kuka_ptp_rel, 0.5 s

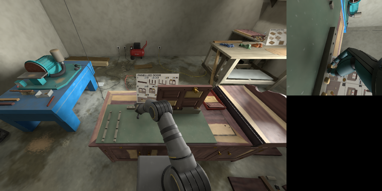R joints -18 65 8 80 42 -24 -92, 632 188 48, 48 -43 -76, 67 74 0, 4, tips 13 26 105, 13 49 106, 5 37 62. Torso joints 582. Base. Head 0 45. Camera 21 160 807, 71 0 -71, 0 -100 0

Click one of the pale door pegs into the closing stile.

GRIP(0.0)
SET_thumb({thumb_x 0.1, thumb_y 4.7, thumb_z -1.7})
SET_index({index_x 1.1, index_y -4.4, index_z -1.0})
SET_middle({middle_x 0.1, middle_y 0.2, middle_z -4.1})
